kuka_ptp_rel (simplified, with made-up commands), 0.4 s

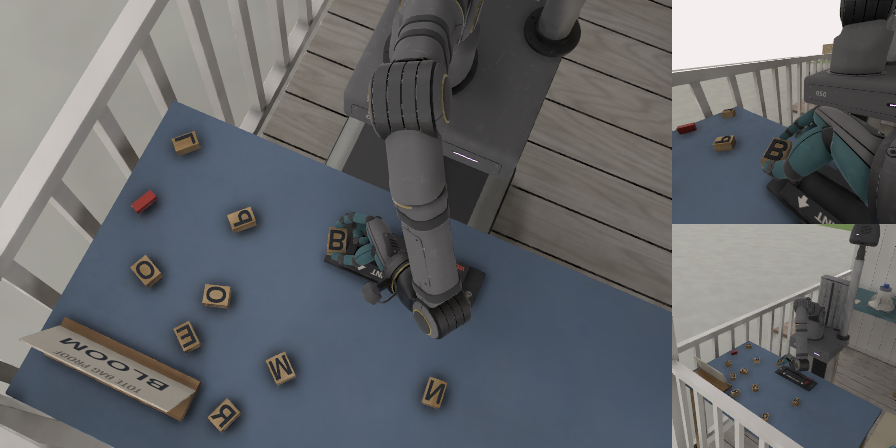R joints -6 53 22 97 134 -97 50, 379 -12 81, 19 -75 -64, -94 -32 9, 22, tips 13 15 104, 12 62 105, 5 37 53. Torso joints 566. Base. Camera 719 148 1301, -28 -14 -95, -42 91 -1

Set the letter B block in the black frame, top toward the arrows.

PTP_REL {A1 -0.24, A2 4.54, A3 0.77, A4 -6.82, A5 9.07, A6 -2.60, A7 5.43}
GRIP(7.5)
